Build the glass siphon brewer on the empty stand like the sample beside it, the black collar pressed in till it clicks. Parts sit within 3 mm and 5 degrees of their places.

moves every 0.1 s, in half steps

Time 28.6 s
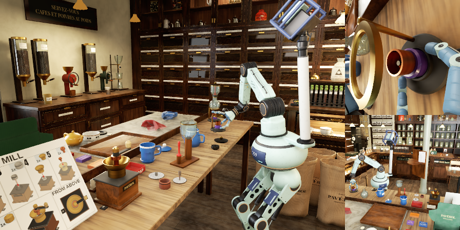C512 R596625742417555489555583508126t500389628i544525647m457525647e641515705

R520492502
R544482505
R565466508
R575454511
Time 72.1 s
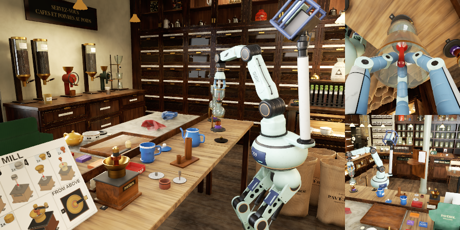C512 R596558743499600499522501598013t500483646i511506646m488507646e630488663

R500456500t500484500i517510499m485509500
R497436494t500492500i515509499m486508500
R493428484t500499500i506504500m494504500
R484446463t500503501i499499501m501500501
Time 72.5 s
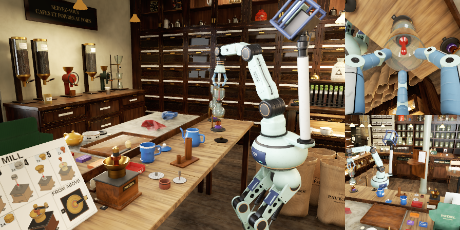C512 R595544740499600499522501597046t500471646i528516646m473516646e631487662

R475474439i496498501m503498501
R467506421t500502500
R465530413i498499500m502499500
R466544411
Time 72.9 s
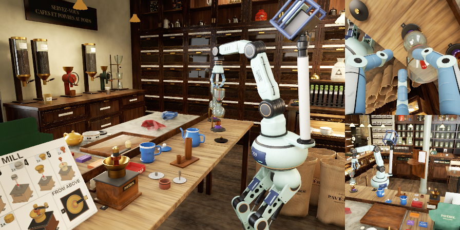C512 R588546723500600499522501597039t500473647i524514647m476514647e632484650

R471548411
R478550411
R484550408
R493550408
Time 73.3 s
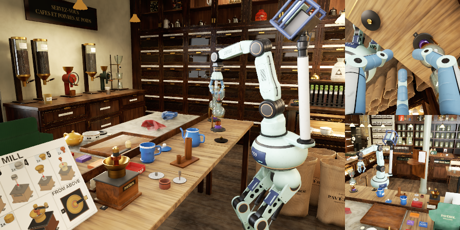C512 R584558704500600500522500598039t500473647i524514647m476514647e636481638

R501550408500500500500
R507550409
R513550410
R517558415
